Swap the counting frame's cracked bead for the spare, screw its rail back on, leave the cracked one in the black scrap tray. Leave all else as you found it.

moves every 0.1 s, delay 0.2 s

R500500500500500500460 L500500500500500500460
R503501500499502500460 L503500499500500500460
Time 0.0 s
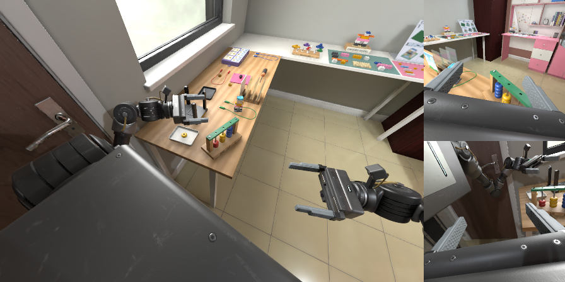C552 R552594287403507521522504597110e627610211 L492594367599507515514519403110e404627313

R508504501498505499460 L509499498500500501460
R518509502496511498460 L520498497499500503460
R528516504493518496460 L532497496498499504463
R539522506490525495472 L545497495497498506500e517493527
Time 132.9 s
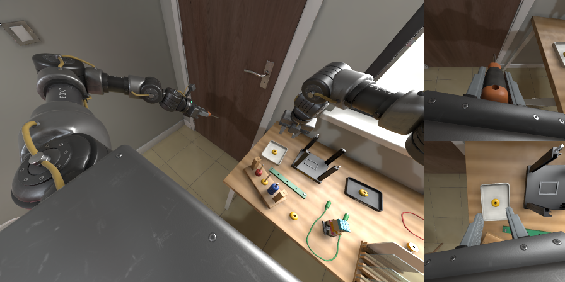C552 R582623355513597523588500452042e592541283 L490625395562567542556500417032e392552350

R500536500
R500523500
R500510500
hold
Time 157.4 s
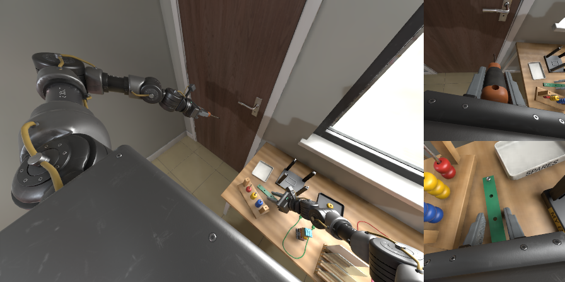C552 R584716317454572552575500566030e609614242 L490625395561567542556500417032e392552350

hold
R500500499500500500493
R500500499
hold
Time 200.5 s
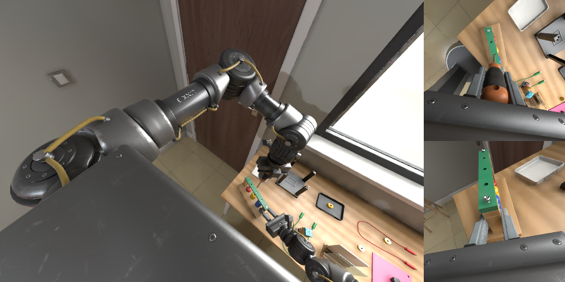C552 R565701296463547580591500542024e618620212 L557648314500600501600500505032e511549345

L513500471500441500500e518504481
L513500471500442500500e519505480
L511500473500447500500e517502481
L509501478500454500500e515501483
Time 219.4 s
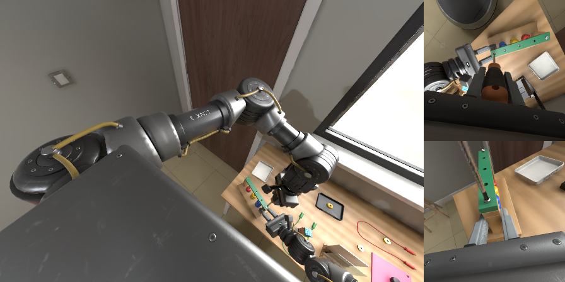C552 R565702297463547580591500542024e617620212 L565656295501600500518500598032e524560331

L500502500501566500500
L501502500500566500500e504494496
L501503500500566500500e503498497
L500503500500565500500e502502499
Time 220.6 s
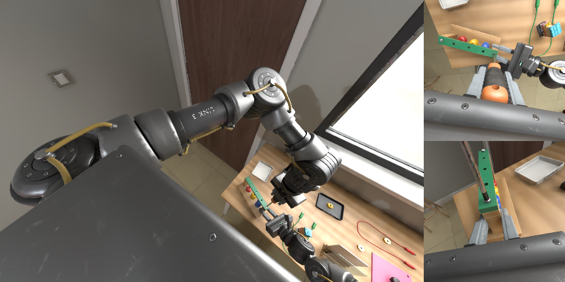C552 R565702297463547580591500542024e617620212 L566656295500600500535500406032e527552328

L499503499500566501500e502503498
L498502499500567500500e500503500
L498502500500566500500e500501500
L498503500500565500500e499504501
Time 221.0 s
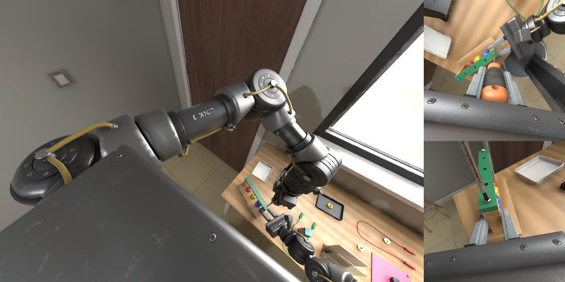C552 R565702297463547580591500542024e617620212 L566656294500600500451500413032e527553327

L498502500500565500500e502501500
L498502500501560500500e500503500
L499498500
L500495501500505501500
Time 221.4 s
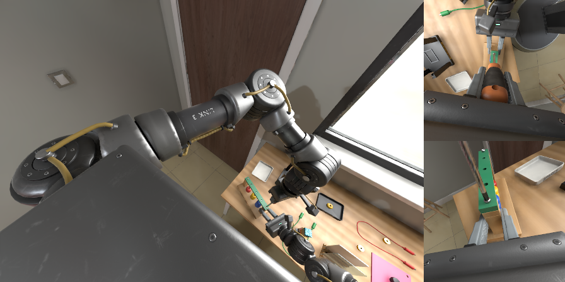C552 R565702297463547580591500542024e617620212 L566656294500600500402500482032e527553328

L500494501500471500500
L500497500500448500500
L500499500500437500500
L501500500500434500500e497515503
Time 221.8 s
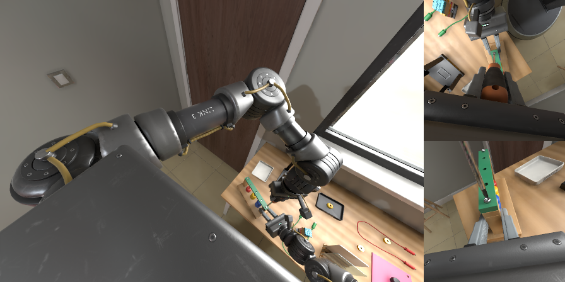C552 R564702296463547580591500541024e617620212 L565654294500600500400500498032e526553328

L501500500500435500500
L501500501500434500500
L500500502500434500500e498506502
L500500502500434500500
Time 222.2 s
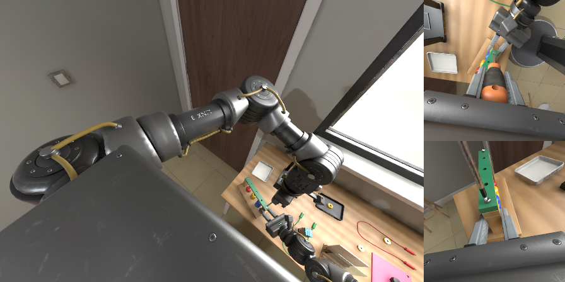C552 R564701296463547580591500541024e617620212 L566654294500600500437500423032e524559330

L499499500500434500500e501498500
L499499500500435500500e501499500
L499499501501435500500e500497500
L499500501500434500500e499498501
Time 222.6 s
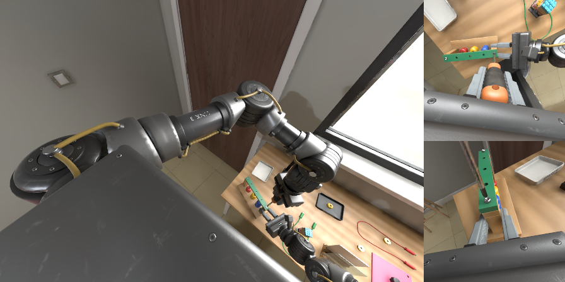C552 R565701296463547580591500542024e617620212 L566654295500600499520500402032e523562331

L499500501500434500500e499500501
L499500500500433500500e499500501
L499500500500434500500e499503501
L499499500500434500500e499499501
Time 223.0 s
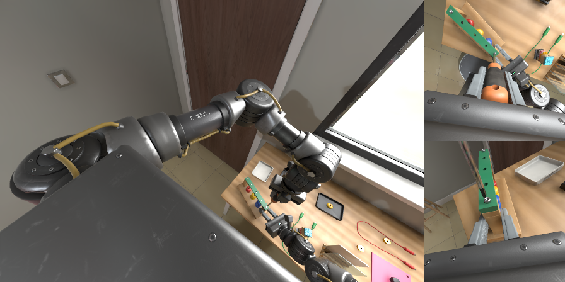C552 R565702297463547580591500542024e617620212 L566655295500600500589500454032e523561331

L498500500500434500500e499502501
L498500500500434500500e499498501
L499500499500434500500e500501500
L499499499500435500500e500498500
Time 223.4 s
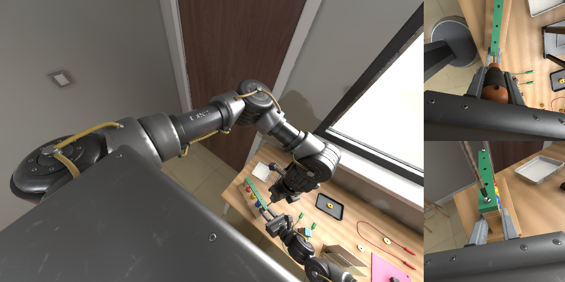C552 R565702296463547580591500542024e617620212 L565655295500600500592500540032e523562331

L499500498500445500500e501501499
L499500500500458500500
L500502500500475500500
L500504500
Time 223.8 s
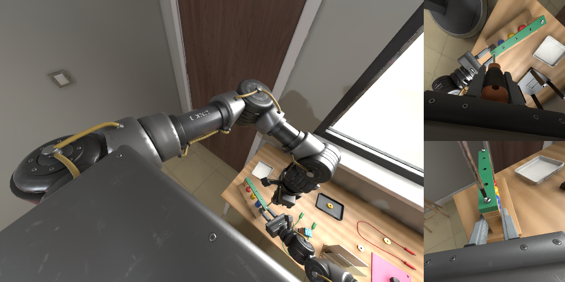C552 R564702296463547580591500542024e617620212 L565654295500600500532500595032e523562331

L500505500
L500504500
L499502501500500500500
hold
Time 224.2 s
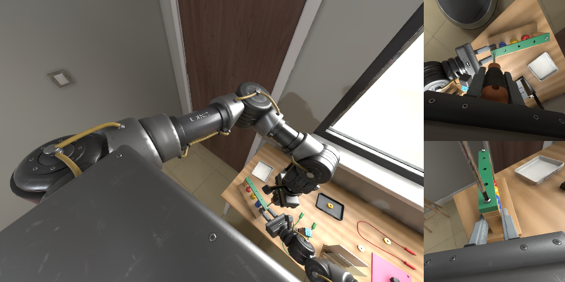C552 R565701296463547580591500542024e617620212 L565656294500600500510500599032e523564331

hold
hold
L499503501500524500500
L499503501500549500500e503488498
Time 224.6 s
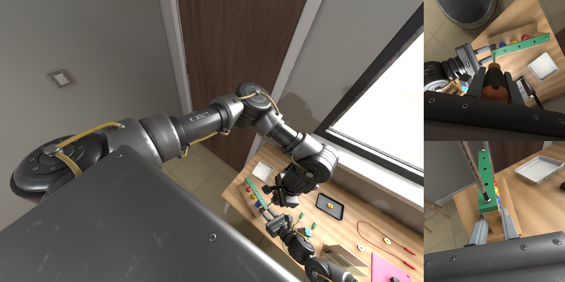C552 R565701297463547580591500542024e617620212 L565656295500600500510500600032e523564332

L500503501500564500500
L500503500501565501500
L500503500501566501500e507484492
L500503500501566500500
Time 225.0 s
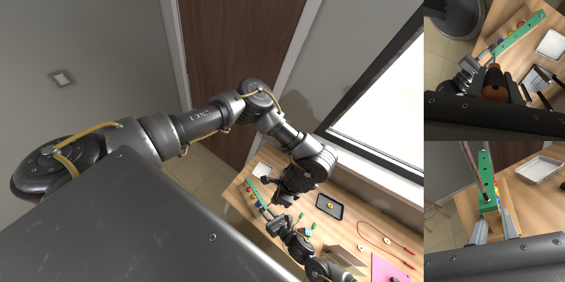C552 R565702297463547580591500542024e617620212 L565656295501600499557500582032e524560331

L500503501500566500500
L500503500500566500500e504493495
L500503500500566501500e502500496
L500503499500566501500e502503497
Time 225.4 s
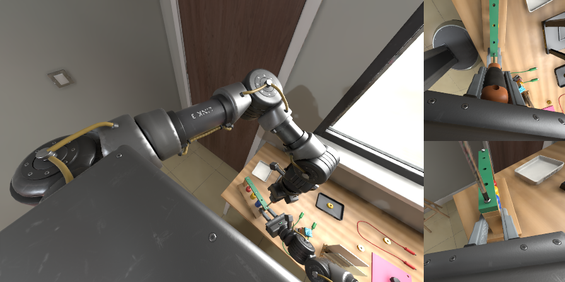C552 R565701297463547580591500542024e618620213 L565656295500600500600500509032e526553329

L500503499500565500500e501501498
L499503499500566500500e502501498
L499503499500566500500e502502499
L499503499500565500500e501502499
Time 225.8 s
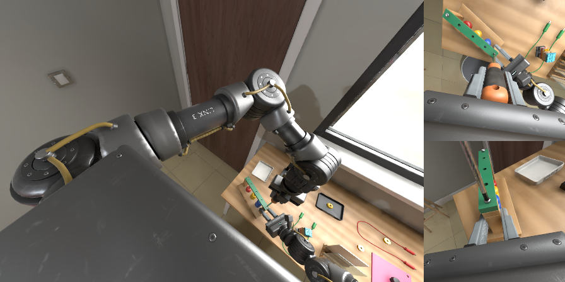C552 R565702297463547580591500542024e617620212 L566656295500600500572500430032e526553328

L499503499500566501500e502503498
L499503499500567501500e501503498
L498503499500567500500e500506501
L498503500500566500500e501502500
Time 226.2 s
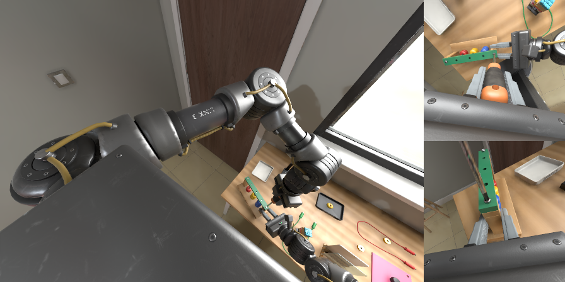C552 R565702297463547580591500542024e617620212 L566656294500600500493500400032e527553327

L498503500500566501500e500502499
Re500501499 L498503500500566501500e500503500
L498503500501566500500e500503500
L498502501500560500500e499501501
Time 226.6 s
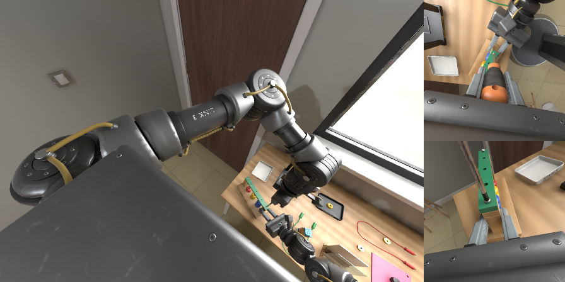C552 R565701297463547580591500541024e618620212 L566656294500600500419500442032e527553327

L498499501
L499495501500504501500
L500494500500471501500
L501496500500449500500
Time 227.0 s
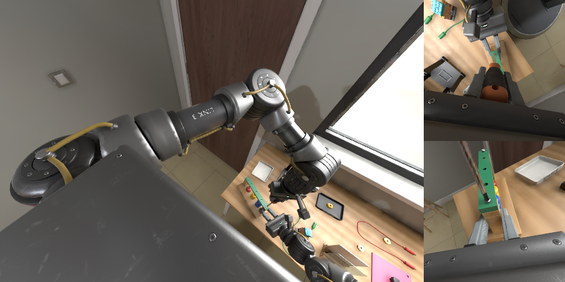C552 R565702297463547580591500541024e617620212 L565656294501600500401501512032e526553328

L501499500500437500500
L501500501500434500500
L500500501500434500500e497514503
L500500501501435500500
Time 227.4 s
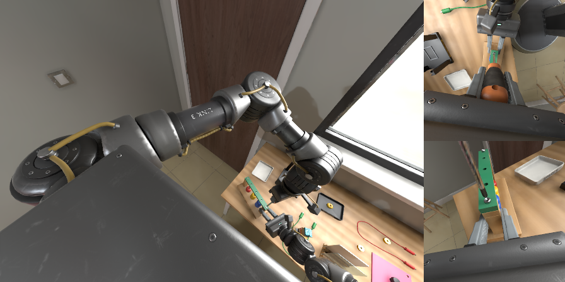C552 R565701297463547580591500541024e617620212 L566654294500600500410500457032e525557330

L500500500500434500500e500505500
L500500501500434500500e499502501
L500499501500434500500e499500501
L500499501500433500500e498502502
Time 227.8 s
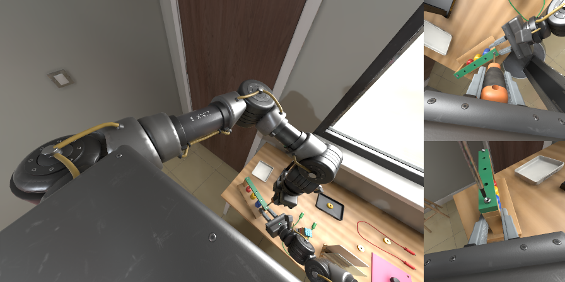C552 R565702296463547580591500542024e617620212 L566655294500600500476500403032e524562330

L499500500500434500500e498500502
L499500500500434500500e499499501
L499500501500434500500e499499501
L499500501500434500500e501497500
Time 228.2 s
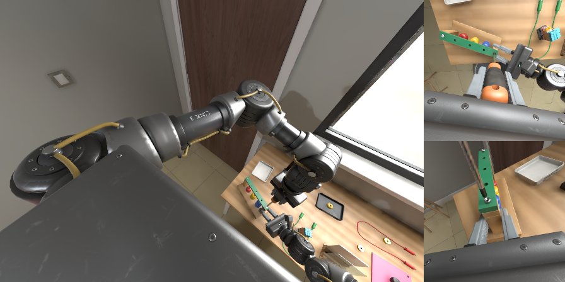C552 R565701296463547580591500542024e617620212 L566654295500600500560500420032e523562331

L498500500500433500500
L498499500500434500500e501499500
L499499500500433500500e500499500
L499500500500434500500e501497499
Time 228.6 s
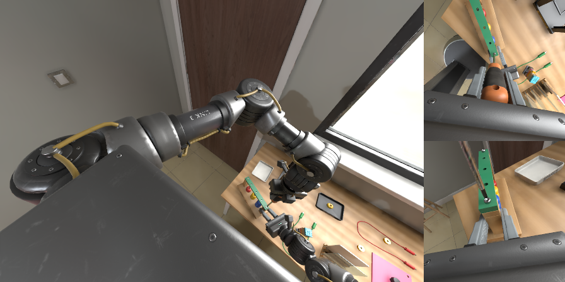C552 R565701296463547580591500542024e618620212 L565654295500600500600500496032e523561331

L499500498499434500500e500502500
L499500499500436500500e501500499
L499500500500445500500
L499500500500457500500e500500500
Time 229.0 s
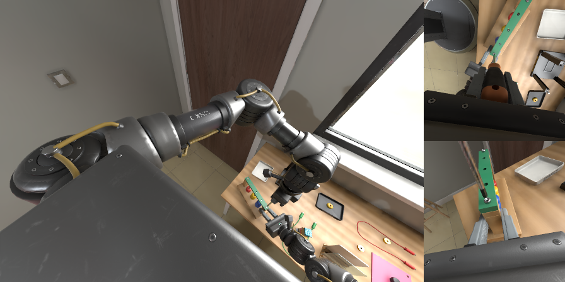C552 R565702297463547580591500542024e617620212 L565655295500600500566500575032e523562331

L499502500499476500500e502496499
L499503500500490500500
L500504499
L500504500
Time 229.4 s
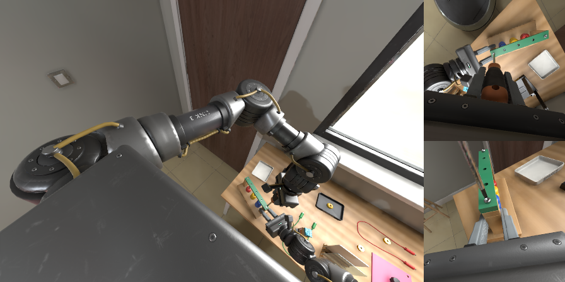C552 R565701296463547580591500542024e617620212 L565655295500600500512500599032e523561331

L499504500
hold
hold
hold
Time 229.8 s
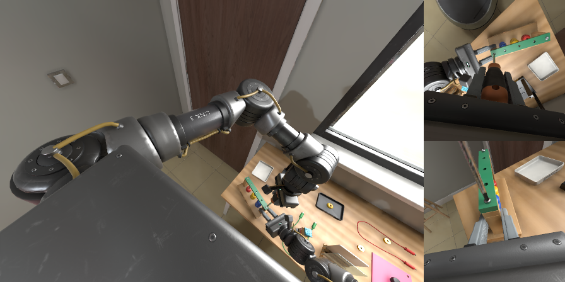C552 R565701297463547580591500542024e617620212 L565656295501600500510500599032e523561331

L500502501500524501500e503493497
L500502501500548501500
L500502501500563500500e505482495
L500502501500566500500
